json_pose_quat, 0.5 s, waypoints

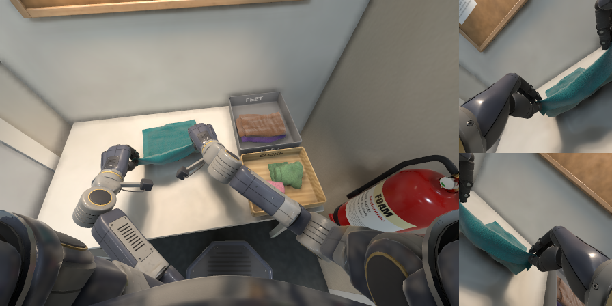R 485 118 970, 42 23 -88, 78 41 47, 0, tips 16 38 125, 22 53 127, 4 51 126, -13 47 122, -28 49 109. L 414 315 970, 46 8 -88, -87 -16 -47, 0, tips 15 -38 125, 21 -53 126, 4 -50 127, -13 -47 122, -28 -49 109. Base. Head 0 58. Camera 101 0 1508, 53 0 -85, 0 -100 0
{"right": {"position": [0.485, 0.118, 0.970], "rotation": [0.124, 0.500, 0.831, 0.211], "gripper": 0.000, "thumb": [0.016, 0.038, 0.125], "index": [0.022, 0.053, 0.127], "middle": [0.004, 0.051, 0.126], "ring": [-0.013, 0.047, 0.122], "little": [-0.028, 0.049, 0.109]}, "left": {"position": [0.414, 0.315, 0.970], "rotation": [0.187, -0.745, 0.621, -0.156], "gripper": 0.000, "thumb": [0.015, -0.038, 0.125], "index": [0.021, -0.053, 0.126], "middle": [0.004, -0.050, 0.127], "ring": [-0.013, -0.047, 0.122], "little": [-0.028, -0.049, 0.109]}, "base": [0.000, 0.000, 0.000], "head": [-0.001, 1.012]}

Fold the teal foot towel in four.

{"right": {"position": [0.455, 0.108, 0.940], "rotation": [0.124, 0.500, 0.832, 0.209], "thumb": [0.016, 0.057, 0.117], "index": [0.020, 0.040, 0.121], "middle": [0.005, 0.044, 0.123], "ring": [-0.013, 0.047, 0.121], "little": [-0.028, 0.050, 0.109]}, "left": {"position": [0.384, 0.305, 0.940], "rotation": [0.186, -0.746, 0.621, -0.154], "thumb": [0.017, -0.058, 0.117], "index": [0.020, -0.040, 0.121], "middle": [0.005, -0.042, 0.123], "ring": [-0.013, -0.048, 0.122], "little": [-0.028, -0.050, 0.109]}, "head": [0.002, 1.010]}
